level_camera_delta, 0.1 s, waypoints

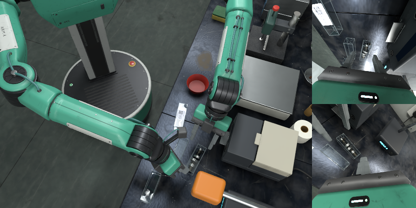R 73 830 223, 59 80 -15, 40 -44 -81, 0. L 138 842 322, -22 90 -37, 87 1 -50, 56. Camera 921, -2 88 48, 100 2 0

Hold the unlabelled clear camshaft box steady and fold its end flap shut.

R506508500501499501500 L505520500500500499500
